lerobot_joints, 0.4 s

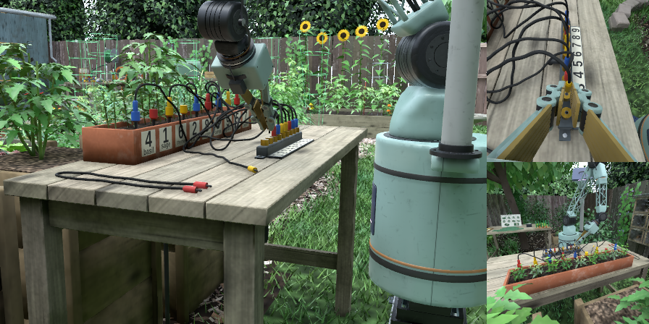R joints -20 31 143 121 -48 -7, 442 -79 93, -7 -70 -71, -99 11 0, 11. Torso joints 33. Camera 20 1204 228, 35 -92 -18, -93 -36 1
{"j1.pos": -19.9, "j2.pos": 30.7, "j3.pos": 143.3, "j4.pos": 120.9, "j5.pos": -47.8, "j6.pos": -7.3, "grip.pos": 6, "t1.pos": 32.7}

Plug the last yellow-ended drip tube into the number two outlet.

{"j1.pos": -19.8, "j2.pos": 32.3, "j3.pos": 143.4, "j4.pos": 119.6, "j5.pos": -46.9, "j6.pos": -5.3, "grip.pos": 0, "t1.pos": 32.6}
